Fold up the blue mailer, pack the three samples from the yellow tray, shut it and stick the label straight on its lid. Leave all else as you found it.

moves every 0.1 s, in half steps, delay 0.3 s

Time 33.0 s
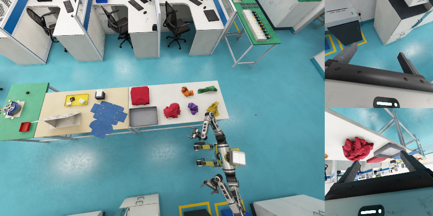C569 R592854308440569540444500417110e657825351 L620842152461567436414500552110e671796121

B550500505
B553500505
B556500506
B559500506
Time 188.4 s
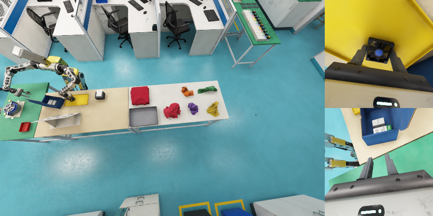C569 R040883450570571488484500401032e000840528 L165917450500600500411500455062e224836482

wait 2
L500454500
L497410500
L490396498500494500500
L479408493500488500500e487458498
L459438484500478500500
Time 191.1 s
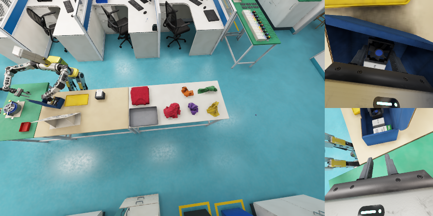C569 R040883450570571488484500401032e000840528 L117914432500600500483500402059e178835462

hold
hold
L501500501500500500511
hold
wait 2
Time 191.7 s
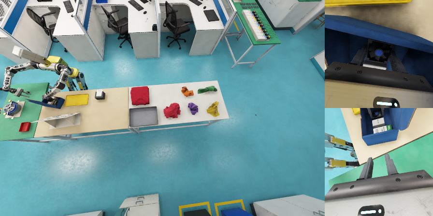C569 R040883450570571488484500401032e000840528 L117916432500600500482500402059e178836462

L500494500
L500468500e500474503
L500438500e504462504
L500426500e508464506
L500430500e507464507
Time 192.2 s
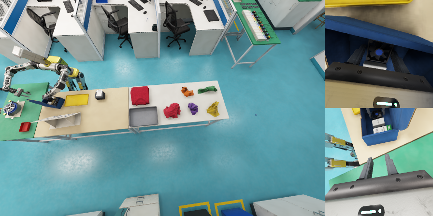C569 R040883450570571488484500401032e000840528 L118916432500600500482500402070e179836462

L500458500
hold
hold
hold
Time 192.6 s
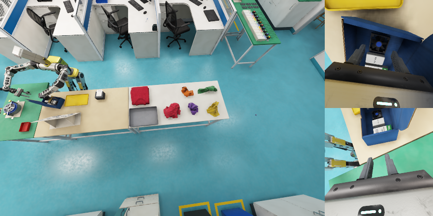C569 R040883450570571488484500401032e000840528 L118901432500600500482500402070e180827463

L500500500
R504498496500500508500 L506480497501500501462
R510494490501500521500 L517448495500500506500
R514490486501502533500 L538436491498500513500
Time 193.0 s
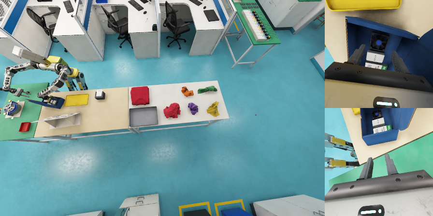C569 R040883450570571488484500401032e000840528 L118900432500600500482500402070e180827464

R516488485501502535500e514464475 L562452484498502518500
R517488483500504534500 L577468478498502524500
R516486482500504534500 L581474477498502527500
R513486482501502535500 L582474478498500527500
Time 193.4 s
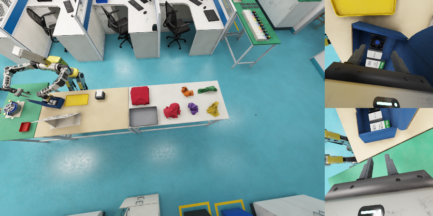C569 R042881447554584489483497401032e000835523 L126889430491600499482497402062e192823467

R513486476500502534500 L582476478497500525500
R515484466500502534500 L568476464497502523500
R513482451500502534500 L547476443500502520500
R509484429500502525500 L519480425501500513500
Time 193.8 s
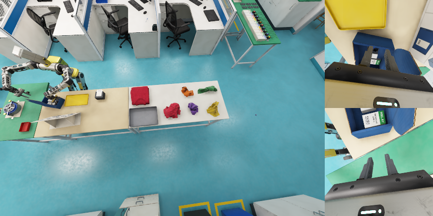C569 R045879443533594488483493402032e000829518 L142883426473596498482493402032e209826473

R505486411500502511500 L490486415500500506500e437498461
R501492426 L478492432
R500498466 L486496469
hold
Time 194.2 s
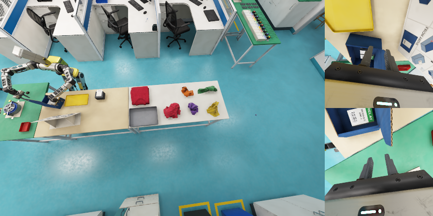C569 R048875431512598487483490402032e010823505 L150879412461592497483490402032e213830475

hold
hold
R510500499 L489502503
R524500499 L477500508499500499500
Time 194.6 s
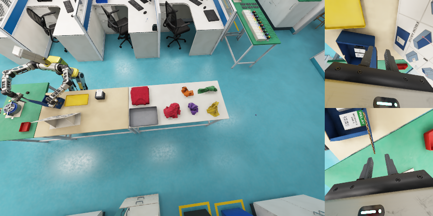C569 R048874424512598487483490402032e018823498 L148878406461592497483489402032e205829470

R537500498 L465500509
R538500496 L462500507
R524500496 L474500505
R509500497
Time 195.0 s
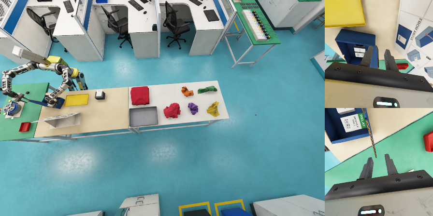C569 R051874423512598487482489402032e018823498 L144878407462592496482489402032e204829470

hold
hold
hold
hold
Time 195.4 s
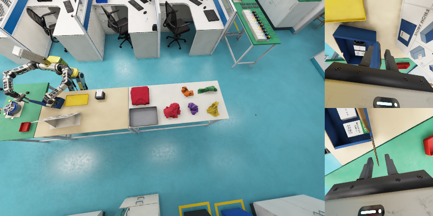C569 R056874423512598487483489402032e021822496 L140878408462592496482489402032e202829469

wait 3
R500500500499500501468 L501500499500500500468
hold
R500500500500500500500
hold
R501500507503508497500 L500500508503492500500
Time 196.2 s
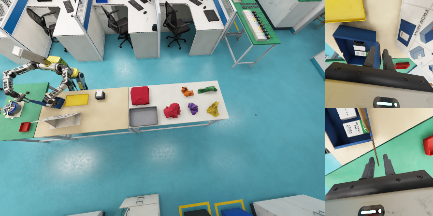C569 R056874423511598487483489402003e021822496 L140878407462592496482489402002e202829469

R504500518507522496500e496490507 L501502518508478500500
R507500524507532496500 L501502524510468502500
R508500523504534496500 L501502524506466503500
R510502519501534496500 L498502521503466503500
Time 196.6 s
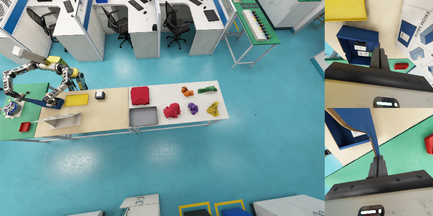C569 R056874424512599488478491403002e021822496 L140878409462592496487491401002e203829469

R510502516500534497500 L497502520500466503500
R510502516500534497500 L496502518500466503500
R510502516500536497500 L494502517500466503500e514480514
R513502516500536497500 L493502518500466503500
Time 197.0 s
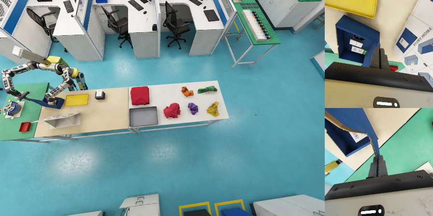C569 R057874428511599487453494412002e018820499 L140878413462592489514494401002e209827472

R514502514500534497500 L493502518500466503500
R515502513499534499500 L491502517500466503500
R515502513497534497500 L490502515500466503500
R517502512499534496500 L488502514500466503500
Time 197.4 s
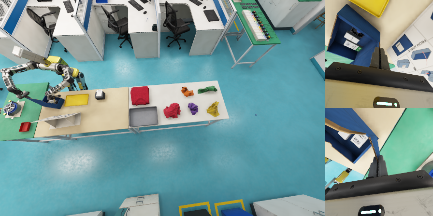C569 R060875432508598483429494430002e016818502 L139879418465591477542494410002e213822477

R517502512499534496500e507484502 L487502515500466503500
R518502510497534497500 L487502515500464503500
R518502510497534497500 L486502514500466503500
R518502507499534496500 L487502513500466503500
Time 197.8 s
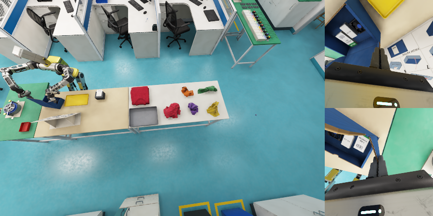C569 R063875435505598480413494451002e017815503 L137879421470590468565495424002e213819478

R520502506497534497500 L484502513499466504500
R520502506497534497500 L483502511499466504500
R518502504497532497500 L484502510499466504500e470480493
R520502503496532496500 L483502508499466504500
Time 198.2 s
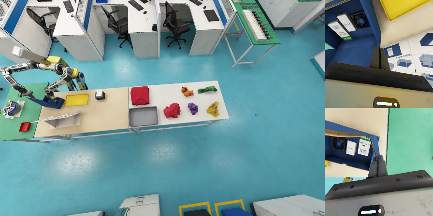C569 R067876437501597477403496476002e019812503 L134879424477589460583496444002e210815477

R521502502496534496500 L483502508499466504500
R521502502496534496500 L483502508499466504500
R520502500496534496500 L482502507499466504500
R515508504489526497500 L487508510491474506500
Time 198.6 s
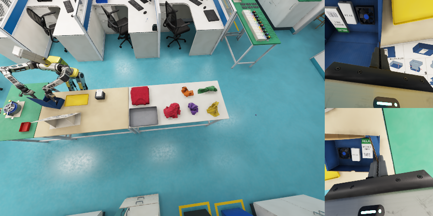C569 R070876438498597475400497499002e021810502 L131880426485587454594498465002e205812476

R511516514476510501500e498480513 L496516515477488505500
R505524523469502505500 L503522520470498504500
R504526524469500505500 L503524520469500505500
R504530521466500505500 L503528517469500505500e492518489
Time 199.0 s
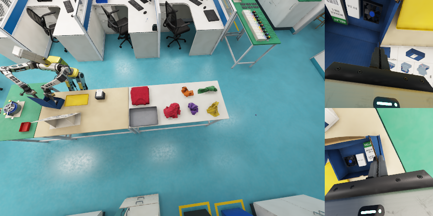C569 R074877438493595468402500521002e024808501 L128881428492584446599501486002e199810474

R503532520466500505500 L503528514467500504500e483524483
R504532518469500505500 L503528514467500504500e481536477
R504534516469500505500e500538475 L503528511469500505500e473542476
R504532513470500504500e496552470 L500526508470500504500e468542476
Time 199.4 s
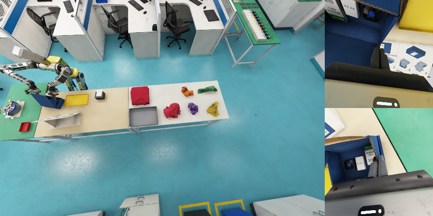C569 R075884444489581442402501521002e023805503 L129887433488564424599502485002e198815471

R501528510475500502500e505542473 L497524508476500504500e455528480
R501526507477498503500 L496526510479500504500e398472487
R501520504484498501500 L499516504484500501500e381444501
R500508500494498500500 L499506499e431462509
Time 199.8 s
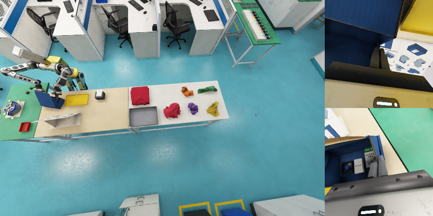C569 R075890447485565425402502521002e025813497 L129893435485544412599503485002e191823466

L501500496500500500500
R503502497
hold
R500500500500500500500
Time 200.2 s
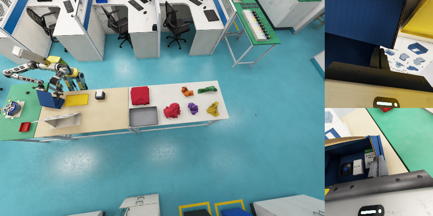C569 R075892448485559420402502520002e026817495 L129895436485537408599503485002e175816466

hold
hold
hold
R500500500500500500500
hold
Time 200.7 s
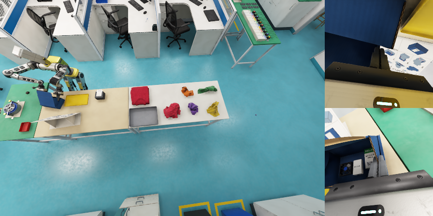C569 R075892448484559421402502520002e026816495 L129895435485537408599503485002e175816466

L500500500
hold
R500500500500500500516
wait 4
R504502521504498499500
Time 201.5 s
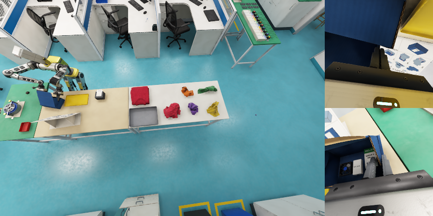C569 R075892448484559421402501521018e026816495 L129895435485538409599503485002e175816467

R511506551513498496500 L500500500499500499500
R509506550511500497500e501494501
R504504524
hold
R500502500501500499500
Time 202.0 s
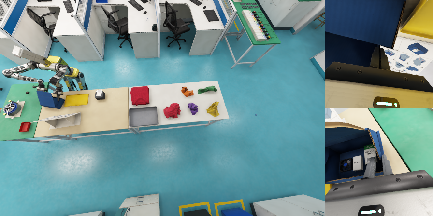C569 R076893453486563423402502520018e025816495 L129895435485538409599503485002e175816467

hold
R499500499500500500538
R486498503508496500500
R465496507523490497500e430494557
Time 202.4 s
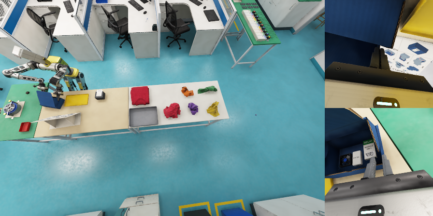C569 R077893456486564425402502520018e026816495 L129895435485538409599503485002e175816467

R452488508531484498500e404506582
R450480509531480500500e410514588
R453472506530476505500e430516580
R455466502527474507500e451504570
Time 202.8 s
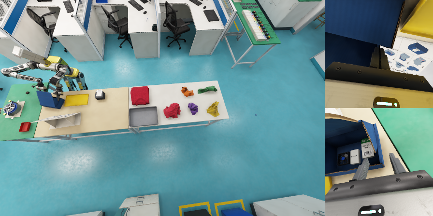C569 R072893457490573432401501515056e013816506 L129895435485538409599503485002e175816467

R463460502525472509500
R475458502523470509500
R490456501520468509500
R504456501517466509500
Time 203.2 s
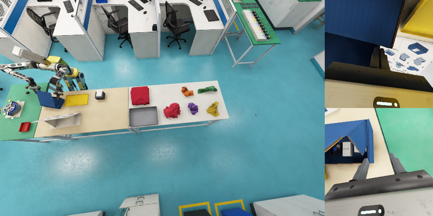C569 R062886459499586448400497497056e002816521 L129895435485538409599503485002e175816467

R513456502515466510500
R518456499514466509500
R523454500514466509500
R523454500513466507500
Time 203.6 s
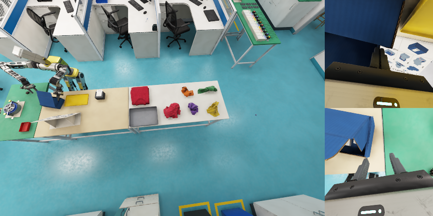C569 R060877459504592460403494475056e002814524 L129895435485538409599502485002e175816467

R524456499513466507500
R523456497513464507500
R526460495513464507500e533476474
R531468489513466507500
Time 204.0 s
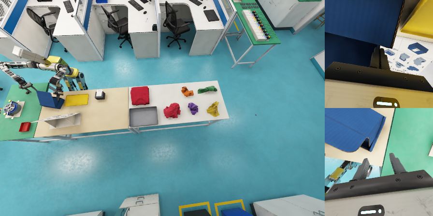C569 R065866459508596473415492448056e007809520 L129895435485538409599502485002e175816467

R541478479513466507500
R553490468513466507500
R561500457510464507500
R567506451510464507500
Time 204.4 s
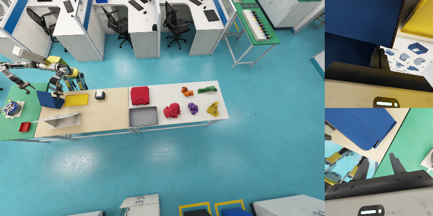C569 R072857457508598485433494426056e015804512 L129895435485538409599502485002e175816467

R569508450511466506500
R569508450511466506500
R567506451510464504500e600512450
R567506451508464506500e608514459
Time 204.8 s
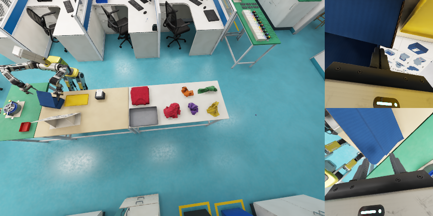C569 R084857449506600494453498412056e027805501 L129895435485538409599502485002e175816467

R550504462507474504500e584518471
Re537508489
R500500494
hold
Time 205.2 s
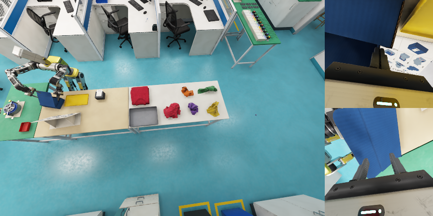C569 R099859438502600504478504403056e050808489 L129895435485538409599502485002e175816467

hold
R501512513
R505532531
R507542538497500500500
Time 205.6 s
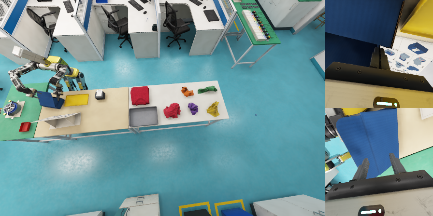C569 R101859436501600506483506402056e055809488 L129895435485538409599502485002e175816467

R505540534493500501500
R502536525484500504500
R503536520474500505500
R503532514470500504500
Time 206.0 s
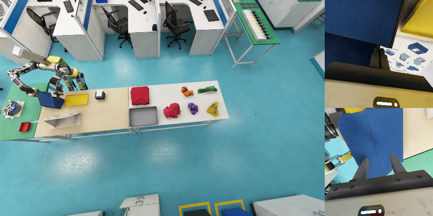C569 R102866442501600504483504402056e048809489 L129895435485537408599502485002e175816466

R501526507473498504500
R500520503477498505500
R499520499479500504500
R499522499482500504500
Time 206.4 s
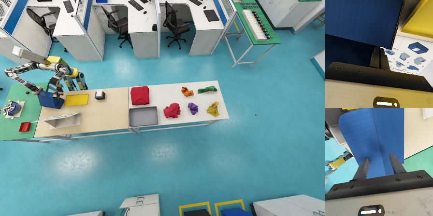C569 R103871445498599487482487402056e045806492 L129895435485536408599502485002e174817466

R499528499484500504500
R499530493494500503500
R496530484506500500500
R495530477516500499500
